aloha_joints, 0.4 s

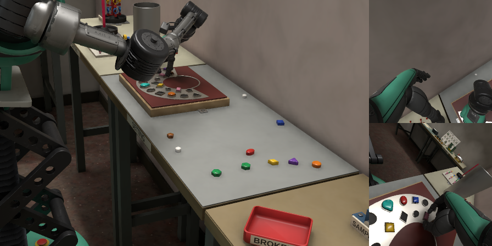R joints 72 8 -63 66 91 -81 -65, 498 91 51, -1 2 -100, -41 91 2, 12, tips 16 27 125, 16 63 126, 6 44 69, -10 41 61, -21 40 55. L joints 103 29 -56 86 60 -103 45, 587 119 370, 0 0 -100, -100 0 0, 96, tips 15 12 123, 21 -106 124, 4 -106 125, -13 -107 122, -28 -104 102. Torso joints 218. Base. Camera -35 -1288 563, 37 83 -42, 92 -39 3
[1.805, 0.513, -0.978, 1.500, 1.051, -1.791, 0.781, 1.00, 0.015, 0.012, 0.123, 0.021, -0.106, 0.124, 0.004, -0.106, 0.125, -0.013, -0.107, 0.122, -0.028, -0.104, 0.102, 1.263, 0.134, -1.101, 1.149, 1.582, -1.415, -1.134, 0.12, 0.016, 0.027, 0.125, 0.016, 0.063, 0.126, 0.006, 0.044, 0.069, -0.010, 0.041, 0.061, -0.021, 0.040, 0.055, 0.218, 0.000, 0.000, 0.000]

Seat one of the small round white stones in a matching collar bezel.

[1.805, 0.513, -0.978, 1.500, 1.051, -1.791, 0.780, 1.00, 0.015, 0.012, 0.123, 0.021, -0.106, 0.124, 0.004, -0.106, 0.125, -0.013, -0.107, 0.122, -0.028, -0.104, 0.102, 1.269, 0.252, -1.032, 1.183, 1.548, -1.351, -1.172, 0.17, 0.015, 0.025, 0.124, 0.015, 0.069, 0.125, 0.006, 0.043, 0.072, -0.010, 0.041, 0.064, -0.021, 0.039, 0.058, 0.218, 0.000, 0.000, 0.000]
